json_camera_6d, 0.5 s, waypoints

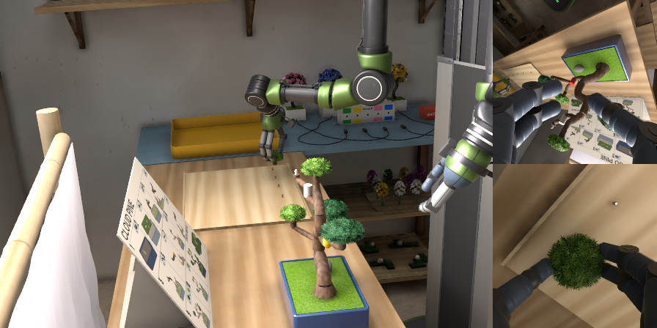R 92 -32 1936, 6 94 35, -57 32 -76, 42, tips 0 -29 144, 12 30 146, -12 31 147. L 316 57 1037, -25 54 80, -48 65 -59, 26, tips 0 22 145, 12 -21 147, -12 -21 146. Base. Camera 734, -6 -94 -34
{"right": {"position": [0.092, -0.032, 1.936], "rotation": [0.819, 0.153, -0.554, -0.571, 0.315, -0.758], "gripper": 0.042, "thumb": [0.000, -0.029, 0.144], "index": [0.012, 0.030, 0.146], "middle": [-0.012, 0.031, 0.147]}, "left": {"position": [0.316, 0.057, 1.037], "rotation": [0.838, 0.537, -0.099, -0.484, 0.648, -0.588], "gripper": 0.026, "thumb": [0.000, 0.022, 0.145], "index": [0.012, -0.021, 0.147], "middle": [-0.012, -0.021, 0.146]}, "base": [0.000, 0.000, 0.000]}

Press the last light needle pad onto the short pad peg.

{"right": {"position": [0.078, -0.039, 1.907], "rotation": [0.889, 0.094, -0.447, -0.453, 0.311, -0.835], "gripper": 0.028, "thumb": [0.000, 0.001, 0.132], "index": [0.012, 0.004, 0.138], "middle": [-0.012, 0.005, 0.139]}, "left": {"position": [0.316, 0.057, 1.037], "rotation": [0.838, 0.537, -0.098, -0.484, 0.648, -0.588], "gripper": 0.025, "thumb": [0.000, 0.022, 0.146], "index": [0.012, -0.021, 0.147], "middle": [-0.012, -0.021, 0.146]}, "base": [0.000, 0.000, 0.000]}
